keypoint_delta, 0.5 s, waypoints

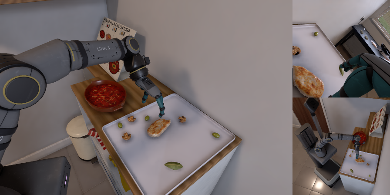R 20 389 438, 0 100 1, 69 1 -73, 79, tips 13 -7 104, 18 84 106, 3 86 105. Base. Camera 524, -1 62 78, 100 1 0

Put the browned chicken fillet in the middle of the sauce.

R514545508499502501508500497t500500500i500503499m500500500
